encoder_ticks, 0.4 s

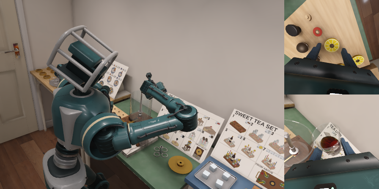R joints 106 24 -92 115 48 -65 30, 502 54 366, 76 43 -49, 65 -42 64, 57. L joints 87 92 -114 125 -106 68 -87, 292 390 58, 0 -1 -100, -84 55 0, 67. Torso joints 357. Base. Camera -192 -808 907, 49 74 -45, 85 -52 7
3257,2318,1006,3358,2591,1313,2385,57,3037,3093,752,3469,846,2822,1058,67,357,0,0,2048

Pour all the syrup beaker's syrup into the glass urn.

3293,2280,957,3395,2489,1249,2401,47,3036,3092,751,3469,845,2821,1058,67,358,0,0,2048
